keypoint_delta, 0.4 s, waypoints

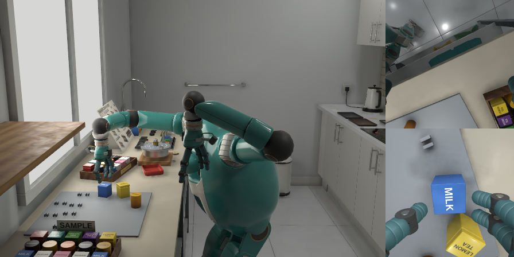R -393 627 1744, 2 100 0, 34 0 94, 49, tips 0 -34 145, 12 32 147, -12 32 147. L 4 449 1307, 1 100 0, -50 0 -86, 126, tips 0 75 145, 12 -74 147, -12 -74 147. Base. Camera 722, 0 23 97, 100 0 0

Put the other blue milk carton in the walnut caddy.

R501537499497499491502499507t500496500i500505500m500505500 L500500500 B500500500
